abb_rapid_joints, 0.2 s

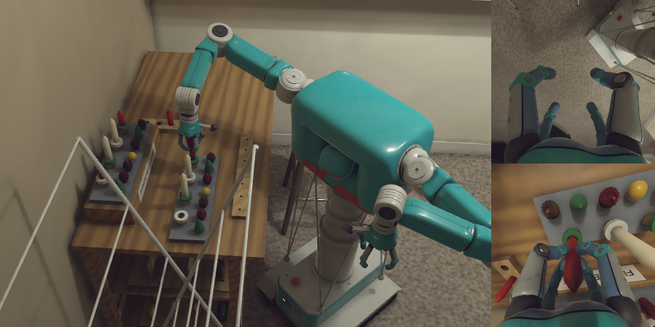R joints 88 97 -85 117 101 -77 46, 395 -415 882, 1 0 -100, 99 -15 1, 15, tips 0 -15 122, 14 0 121, 0 14 122, -15 0 122. L joints 57 91 -26 135 -68 102 -27, 306 337 963, -1 1 -100, 0 -100 -1, 70, tips 0 42 123, 41 0 123, 0 -41 123, -42 0 123. Torso joints 334. Base. Camera 1087 751 2100, -45 -56 -70, -78 63 0
T_ROB_R: MoveAbsJ [87.5,96.7,-85.5,117.2,101.3,-77.3,46.1], vmax, fine, tool0;
T_ROB_R: g_MoveTo 15.5;
T_ROB_R: Set_thumb [0.0,-14.7,121.8];
T_ROB_R: Set_index [14.3,0.0,121.4];
T_ROB_R: Set_middle [0.0,14.2,121.8];
T_ROB_R: Set_ring [-14.6,0.0,121.6];
T_ROB_L: MoveAbsJ [56.9,91.1,-25.6,134.8,-67.6,102.1,-27.2], vmax, fine, tool0;
T_ROB_L: g_MoveTo 69.8;
T_ROB_L: Set_thumb [0.0,41.7,123.4];
T_ROB_L: Set_index [41.5,0.0,123.1];
T_ROB_L: Set_middle [0.0,-41.5,123.1];
T_ROB_L: Set_ring [-41.5,0.0,123.1];
Set_torso [334.4];
Set_base [0.0,0.0,0.0];

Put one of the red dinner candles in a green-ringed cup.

T_ROB_R: MoveAbsJ [86.9,97.0,-85.7,117.9,100.1,-76.1,46.6], vmax, fine, tool0;
T_ROB_R: g_MoveTo 0.8;
T_ROB_R: Set_thumb [0.0,1.0,112.6];
T_ROB_R: Set_index [-7.5,0.0,108.4];
T_ROB_R: Set_middle [0.0,-7.6,108.0];
T_ROB_R: Set_ring [6.8,0.0,107.9];
T_ROB_L: g_MoveTo 70.3;
T_ROB_L: Set_thumb [0.0,42.1,123.6];
T_ROB_L: Set_index [42.0,0.0,123.1];
T_ROB_L: Set_middle [0.0,-42.0,123.1];
T_ROB_L: Set_ring [-42.0,0.0,123.1];
Set_base [-0.2,0.0,0.0];
